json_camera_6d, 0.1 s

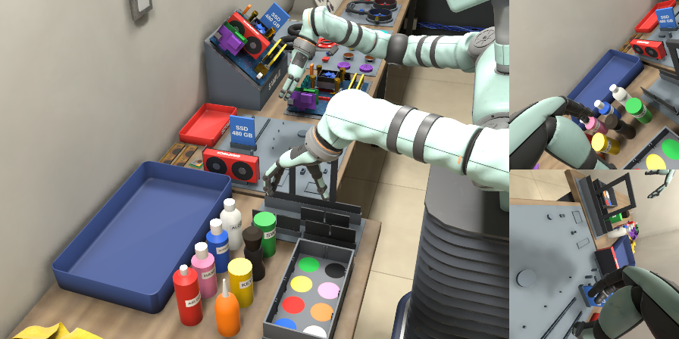R 91 -217 1513, -33 64 70, -30 63 -72, 37, tips 13 15 104, 18 64 105, 3 65 105. L 78 40 979, 9 82 57, 94 12 -33, 81, tips 13 10 103, 18 -89 104, 3 -90 105. Base. Camera 841, -4 -81 -58
{"right": {"position": [0.091, -0.217, 1.513], "rotation": [0.894, 0.448, 0.020, -0.299, 0.628, -0.718], "gripper": 0.037, "thumb": [0.013, 0.015, 0.104], "index": [0.018, 0.064, 0.105], "middle": [0.003, 0.065, 0.105]}, "left": {"position": [0.078, 0.040, 0.979], "rotation": [0.334, -0.562, 0.757, 0.938, 0.117, -0.326], "gripper": 0.081, "thumb": [0.013, 0.010, 0.103], "index": [0.018, -0.089, 0.104], "middle": [0.003, -0.090, 0.105]}, "base": [0.000, 0.000, 0.000]}

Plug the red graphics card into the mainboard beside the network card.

{"right": {"position": [0.061, -0.191, 1.477], "rotation": [0.887, 0.462, 0.017, -0.307, 0.615, -0.726], "gripper": 0.038, "thumb": [0.013, 0.015, 0.104], "index": [0.018, 0.064, 0.105], "middle": [0.003, 0.065, 0.105]}, "left": {"position": [0.078, 0.040, 0.979], "rotation": [0.334, -0.562, 0.757, 0.938, 0.118, -0.326], "gripper": 0.081, "thumb": [0.013, 0.010, 0.103], "index": [0.018, -0.089, 0.104], "middle": [0.003, -0.090, 0.105]}, "base": [0.000, 0.000, 0.000]}
